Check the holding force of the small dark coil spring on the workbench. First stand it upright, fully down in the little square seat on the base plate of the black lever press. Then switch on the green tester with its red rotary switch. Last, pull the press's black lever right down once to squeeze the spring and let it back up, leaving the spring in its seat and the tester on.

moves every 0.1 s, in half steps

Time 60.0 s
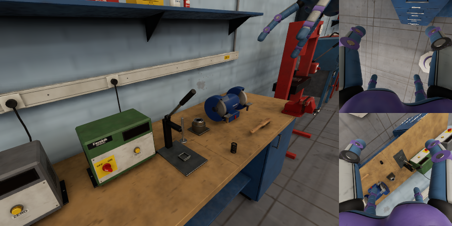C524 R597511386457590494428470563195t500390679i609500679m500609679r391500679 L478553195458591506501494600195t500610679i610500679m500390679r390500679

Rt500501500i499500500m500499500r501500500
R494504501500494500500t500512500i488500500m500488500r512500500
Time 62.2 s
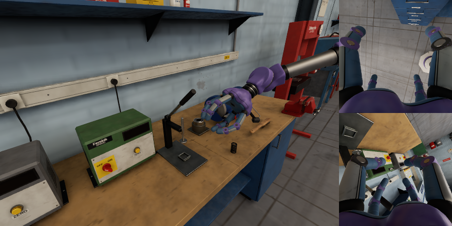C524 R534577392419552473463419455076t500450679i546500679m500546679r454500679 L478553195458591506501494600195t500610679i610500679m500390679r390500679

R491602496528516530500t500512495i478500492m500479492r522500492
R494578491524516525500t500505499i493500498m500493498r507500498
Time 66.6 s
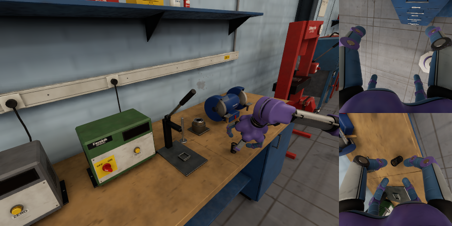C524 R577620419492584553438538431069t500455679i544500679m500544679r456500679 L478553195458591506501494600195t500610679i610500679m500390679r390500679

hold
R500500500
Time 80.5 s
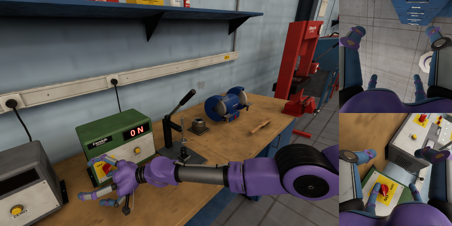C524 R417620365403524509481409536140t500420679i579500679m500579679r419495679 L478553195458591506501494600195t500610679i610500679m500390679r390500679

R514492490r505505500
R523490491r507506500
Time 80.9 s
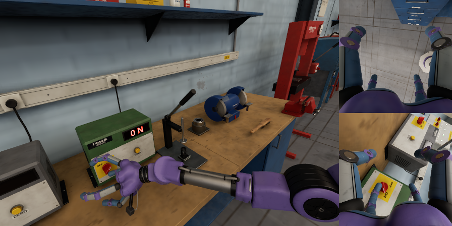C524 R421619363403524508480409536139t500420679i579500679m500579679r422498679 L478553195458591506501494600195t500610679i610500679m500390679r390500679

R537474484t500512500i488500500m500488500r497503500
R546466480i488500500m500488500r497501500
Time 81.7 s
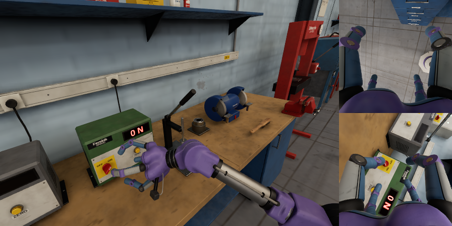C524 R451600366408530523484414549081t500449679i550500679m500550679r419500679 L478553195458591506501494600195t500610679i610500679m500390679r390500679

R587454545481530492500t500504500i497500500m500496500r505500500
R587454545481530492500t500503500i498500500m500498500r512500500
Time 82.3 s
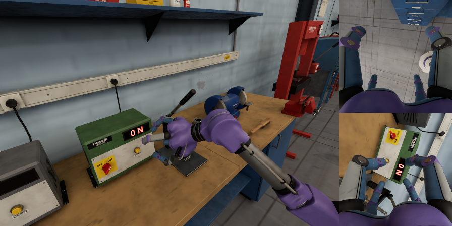C524 R477587380420543543496426567075t500453679i548500679m500548679r435500679 L477553195458591506501494600195t500610679i610500679m500390679r390500679

R586454544481530492500r512500500
R586454547482530491500r512500500
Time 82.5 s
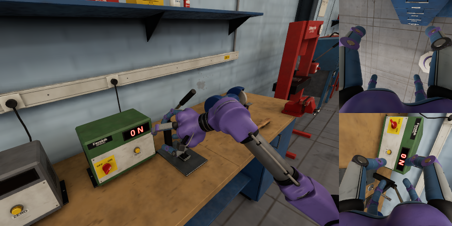C524 R487582385426548548502430572075t500453679i547500679m500548679r443500679 L478553195458591506501494600195t500610679i610500679m500390679r390500679

R585452546482530491500t500502500i498500500m500498500r501500500
R585452546482530491500t500505498i492500498m500492498r504500498
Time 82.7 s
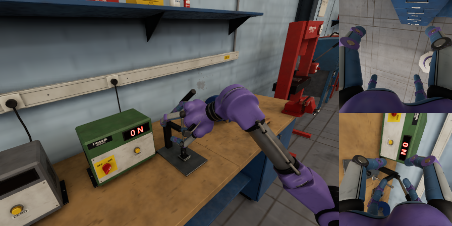C524 R496578390433553553508435575074t500453679i547500679m500547679r448500679 L478553195458591506501494600195t500610679i610500679m500390679r390500679

R584454548480528490500t500501500i499500500m500499500r502500500
R583454549480528490500t500498500i502500500m500502500r506500500
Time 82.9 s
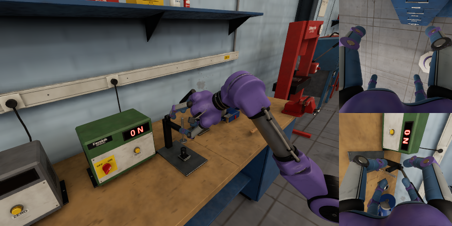C524 R506573395440558555514440579067t500456678i543500678m500543678r448500678 L478553195458591506501494600195t500610679i610500679m500390679r390500679

R568456549477526487500m500504501
R549458553477522485500i503500501m501509502
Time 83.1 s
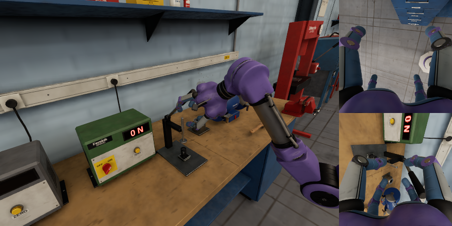C524 R514569400448564557521445581071t500453679i546500678m499544678r451500679 L478553195458591506501494600195t500610679i610500679m500390679r390500679

R523472553474514478500
R498484547474508478500
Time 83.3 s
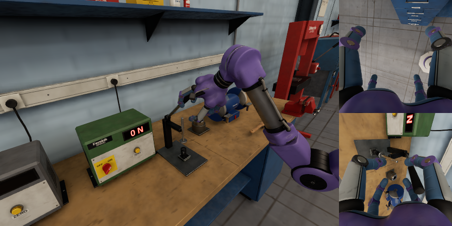C524 R517566406458575552521453585075t500453679i547500679m500547679r453500679 L478553195458591506501494600195t500610679i610500679m500390679r390500679

R483490541475504479500
R474494540474502481500
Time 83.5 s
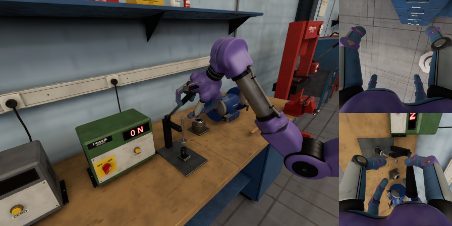C524 R515565410464582545519459589075t500453679i547500679m500548679r453500679 L478553195458591506501494600195t500610679i610500679m500390679r390500679

R469496540476500482500
R468500541479500484500
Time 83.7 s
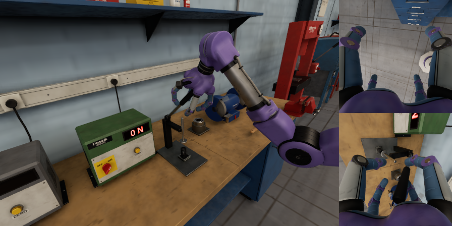C524 R512565415470588537517466593075t500453679i547500679m500548679r453500679 L478553195458591506501494600195t500610679i610500679m500390679r390500679

R469502537484500487500
R471504534493500493500
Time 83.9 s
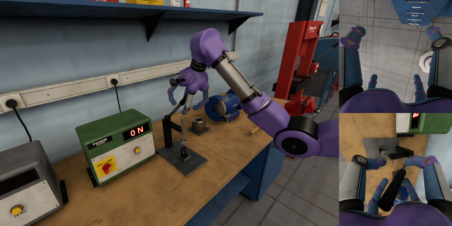C524 R509565418474591532516471594075t500453679i547500679m500548679r453500679 L478553195458591506501494600195t500610679i610500679m500390679r390500679

R479506525497500498500
R488504514
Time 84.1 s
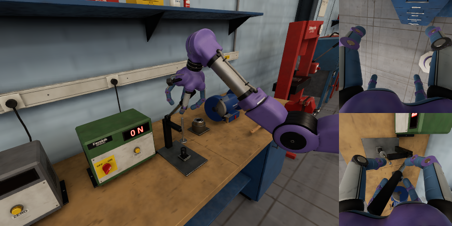C524 R507566421475592531515472595075t500453679i547500679m500548679r453500679 L478553195458591506501494600195t500610679i610500679m500390679r390500679

R494502506
hold
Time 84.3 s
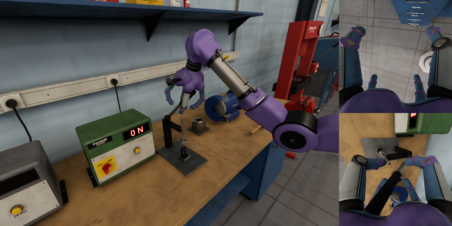C524 R507566421475592531516472595075t500453679i547500679m500548679r453500679 L478553195458591506501494600195t500610679i610500679m500390679r390500679

hold
hold
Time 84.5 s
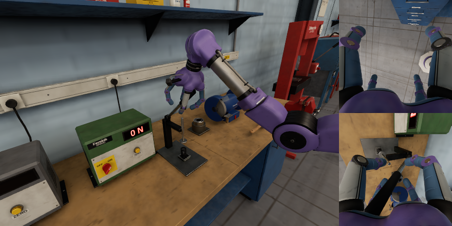C524 R507566421475591532516472595075t500453679i547500679m500548679r453500679 L478553195458591506501494600195t500610679i610500679m500390679r390500679

R512516486
R523532472
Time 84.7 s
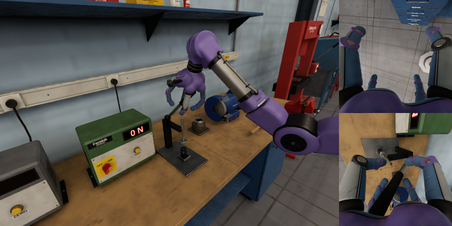C524 R508568419475591532516471595075t500453679i547500679m500548679r453500679 L478553195458591506501494600195t500610679i610500679m500390679r390500679

R531550463501500498500
R535560458499500497500
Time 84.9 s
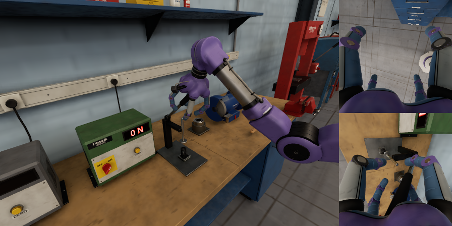C524 R512573415475591533515471594075t500453679i547500679m500548679r453500679 L478553195458591506501494600195t500610679i610500679m500390679r390500679

R533572457
R531580463497500498500
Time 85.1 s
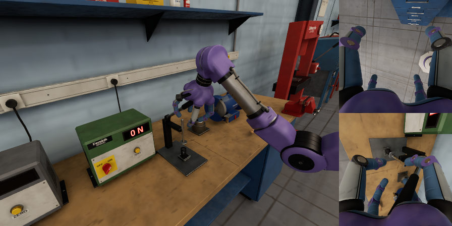C524 R515580410475591532515471594075t500453679i547500679m500548679r453500679 L478553195458591506501494600195t500610679i610500679m500390679r390500679

R527586465495500497500
R524590470
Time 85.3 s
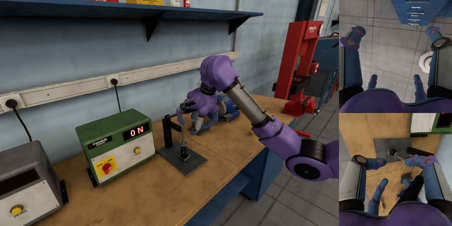C524 R518587406475592532515471595075t500453679i547500679m500548679r453500679 L478553195458591506501494600195t500610679i610500679m500390679r390500679

R521596475495500497500
R518598480
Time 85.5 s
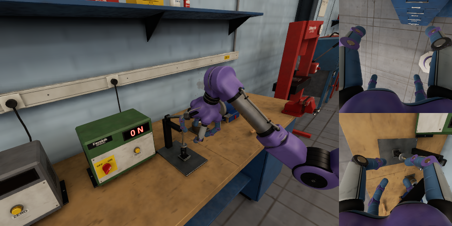C524 R521596403475592531515472595075t500453679i547500679m500548679r453500679 L478553195458591506501494600195t500610679i610500679m500390679r390500679

R514592485494500494500
R511584490
